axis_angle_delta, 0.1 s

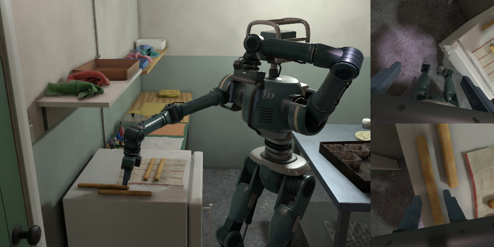R 639 -222 69, 16 -13 -98, -64 -77 -1, 40. L 344 142 432, 17 0 -99, 0 -100 0, 110. Base. Camera 1245 1020 773, -56 -76 -32, -81 59 0

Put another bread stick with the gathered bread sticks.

right position: 0.2 -0.1 -0.5; rotation: -0.31 -0.01 0.95 0.1
left position: 0.0 0.0 0.0
